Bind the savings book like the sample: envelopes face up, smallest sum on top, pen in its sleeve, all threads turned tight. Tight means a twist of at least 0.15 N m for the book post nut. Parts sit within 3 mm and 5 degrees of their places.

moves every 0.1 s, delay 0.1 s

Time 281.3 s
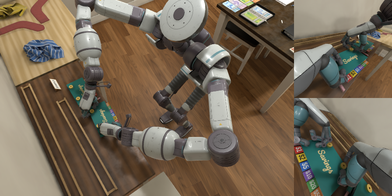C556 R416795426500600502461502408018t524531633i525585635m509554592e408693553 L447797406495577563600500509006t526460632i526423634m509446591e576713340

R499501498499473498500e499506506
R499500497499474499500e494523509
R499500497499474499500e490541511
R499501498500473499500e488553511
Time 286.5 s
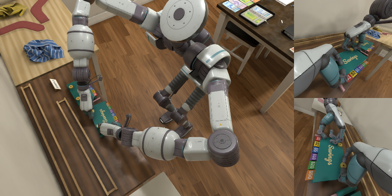C556 R416796425501600502496502400007t524537633i532574635m509555578e415676543 L447797406495577564600500509006t526460632i526422635m509446591e576713340

R499501501500516501500e503494498
R500501501500517500500e499502503
R500501501500517500500e494513510
R500501501500521500500t505518491e486531517
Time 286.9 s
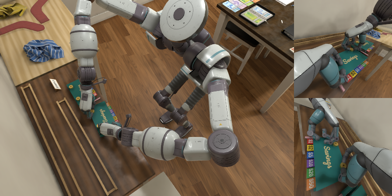C556 R416796426502600502474502404007t524537633i532574635m509555578e415676544 L447797406495577564600500509006t526461632i526422634m509446591e576713340

R500501501500530501500e480547519
R500501501499539501500e479553512
R500501501499545502500e484540494
R500500501500550501500t506519491
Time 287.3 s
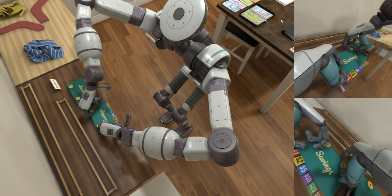C556 R416796427502600501431502427007t525537633i532574635m509555578e407693548 L447797406495577563600500509006t526461632i526423634m509446591e577713340

R501500500500552501500e494513459
R501501500500550501500e496513454
R502501500501544502500
R502500500502536501500
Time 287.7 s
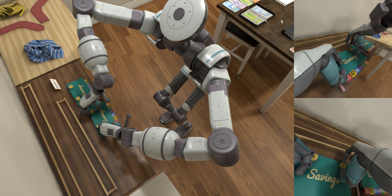C556 R416796427502600498401502486007t525537633i532574635m509555578e406698532 L447797406495577563600500509006t526461632i526422634m509446591e576713340

R501500500502529501500
R501501500501523501500
R500500500501517501500e502500482
hold
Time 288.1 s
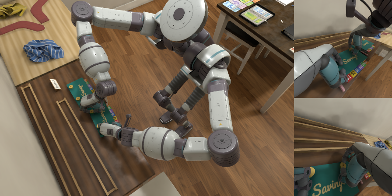C556 R417796427501600498402501519007t524537633i532574636m509555578e407700523 L447797406495577563600500509006t526461632i526422634m509446591e576713340

hold
Rt508519491i499481489
hold
Rt506515494i500484491
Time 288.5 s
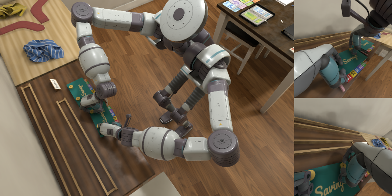C556 R417796427501600499402501520008t526537633i527574636m509555578e407699522 L447797406495577563600500509006t526461632i526422634m509446591e576713340

Rt501506498i503493497
Rt498500500i504500500
R499500499500501500500t498499500i503500500
Ri502500500
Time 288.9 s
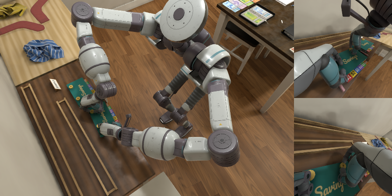C556 R417795427501600499402501521010t525535634i530575637m509555578e407699522 L447797406495577563600500509006t526460632i526422634m509446591e576713340

Rt500499499i501500499
R499499500t500498499i500502499
R499495500t500493501i499508499m500499504 L501501500
R500490500t500492500i497511499m500498508 L501497500
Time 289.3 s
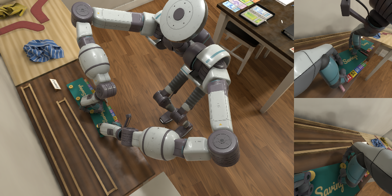C556 R417795427501600499402501521014t524532633i531578636m509555579e407699522 L447797406495577563600500509006t526460632i526422635m509446591e577713340

R500484500t500496500i497507500m500498509 L500489500
R498479502500499501500t500501500i497503500m500500508e504486505 L500483501499500500500t499501500m500500502
R491479507500496502500t500504500i497500500m500501506 L500483502492500500500e494465508
R484484512500492502500m500501504 L500488505483500499500t500501500m500500501e481441517
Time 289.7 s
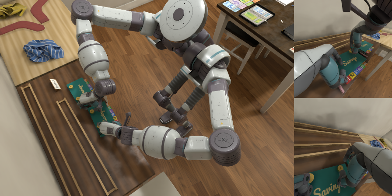C556 R415787428499600499402500519020t524529633i527586635m509554590e408694525 L448792406495579561600500509007t524462633i526422635m509446593e577707341

R480490516500490500500m500501503 L499490505478500499500e473424527
R482494515500491500500 L499491506477501498500e470424533
R485496512500492500500 L500493504478501498500e474440531
R487496509500492500500e497509525 L500494503478501498500e482466520
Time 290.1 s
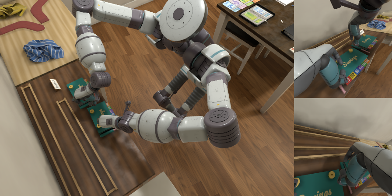C556 R408784433499600499400499507018t524531633i526585635m509555593e407693537 L447789407497594535600500508008t524462633i526422635m509446593e566680352

R483494511500491500500e495519533 L500492497475502499500e491490507
R478493516500489500500e496518540 L498488491471504499500e495504499
R473492520500487500500e501511544 L497487481477507500500e505515491
R473492521500486500500e504507544 L498489474488509500500e519525483
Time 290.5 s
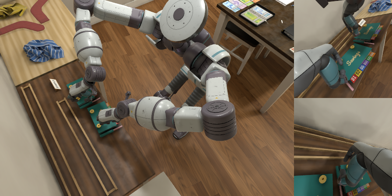C556 R400781439499600500400499492018t524531633i526585635m509555593e406699551 L447785402500600502600500503008t524462633i526422635m509446593e565680353

R474492520500486500500e503515545 L500491466497510500500e527533480
R474491518500487501500e503522544 L501492464500511500500e528537480
R473492519499487500500e505519542 L500491464501511500500e526540482
R472493521499487500500e508512539 L499492466501511500500e522542484
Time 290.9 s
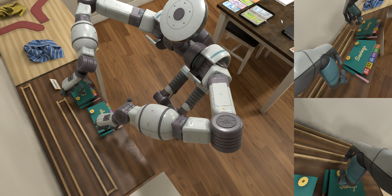C556 R389778446499600500404499473018t524531633i526585635m509555593e407706568 L448781388500600499599500489008t524462633i526422635m509446593e575694345

R473491521499486500500e510508536 L499491466500510500500e518539487
R473491520500486500500e510507533 L500491466500510500500e513529491
R473491520500486500500e510507530 L500491465500511500500e509518495
R473492520500487500500 L499491465500511500500
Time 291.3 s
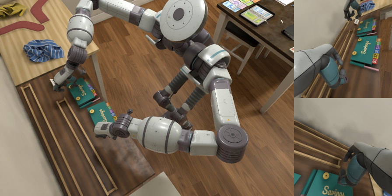C556 R376774455499600500412499453018t524531633i526585635m509555593e410708582 L448777373500600500596500472008t524462633i526422635m509446593e582706341

R476493518499488500500 L499493466500511500500
R480493514499490500500 L499491466500510500500
R487496509500493500500 L500492465500510499500
L500491465499510499500e495507499
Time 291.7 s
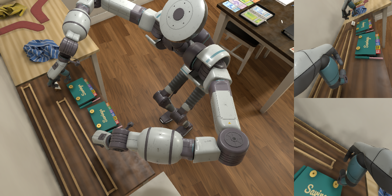C556 R369772460499600499418499442018t524531633i526585635m509555593e413711590 L448774361500600500592500460008t524462633i526422635m509446593e583711340

R499500501 L500493468500510500500e495503500
Re501498501 L499493473500508500500e495502499
L500496483500505500500
hold
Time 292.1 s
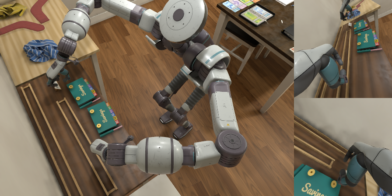C556 R369771460499600499419499442018t524531633i526585635m509555593e413711590 L448771350500600500587500450008t524462633i526422635m509446593e581713340

hold
hold
hold
hold
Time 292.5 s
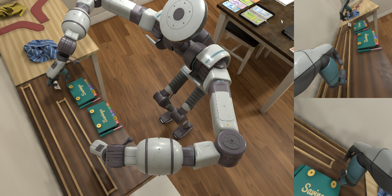C556 R369772460499600499418499442018t524531633i526585635m509555593e413711590 L448771350500600500587500450008t524462633i526422635m509446593e581713340

hold
hold
hold
hold
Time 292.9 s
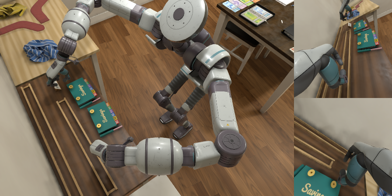C556 R369772460499600499418499442018t524531633i526585635m509555593e413711590 L448771350500600500587500450008t524462633i526422635m509446593e581713340

hold
hold
hold
hold
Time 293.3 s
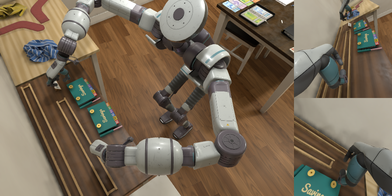C556 R369772460499600499418499442018t524531633i526585635m509555593e413711590 L448771350500600500587500450008t524462633i526422635m509446593e581713340

done
